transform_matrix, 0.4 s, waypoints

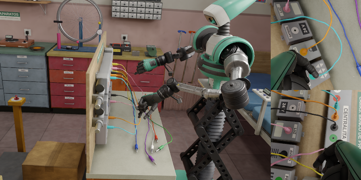R 451 -170 1075, 69 -43 -59, 60 78 14, 16, tips 15 25 125, 15 69 125, 7 43 74, -10 40 66, -21 39 60. L 441 259 983, 50 58 -64, -56 78 28, 16, tips 15 -25 124, 15 -69 125, 6 -44 74, -10 -40 66, -21 -39 59. Base. Camera 561 1454 1590, -6 -93 -36, -100 4 6
right matrix: -0.401 0.604 0.688 0.451 0.448 0.785 -0.428 -0.170 -0.799 0.137 -0.585 1.075; gripper: 0.016; thumb: 0.015 0.025 0.125; index: 0.015 0.069 0.125; middle: 0.007 0.043 0.074; ring: -0.010 0.040 0.066; little: -0.021 0.039 0.060
left matrix: -0.664 -0.557 0.499 0.441 -0.219 0.783 0.582 0.259 -0.715 0.278 -0.642 0.983; gripper: 0.016; thumb: 0.015 -0.025 0.124; index: 0.015 -0.069 0.125; middle: 0.006 -0.044 0.074; ring: -0.010 -0.040 0.066; little: -0.021 -0.039 0.059
base: 0.000 0.000 0.000

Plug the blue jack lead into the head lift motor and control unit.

right matrix: -0.232 0.900 0.369 0.405 0.638 0.427 -0.641 -0.268 -0.734 0.087 -0.673 0.945; little: -0.022 0.039 0.059
left matrix: -0.403 -0.877 0.261 0.445 -0.544 0.459 0.702 0.271 -0.736 0.141 -0.662 0.949; thumb: 0.016 -0.025 0.124; index: 0.015 -0.068 0.125
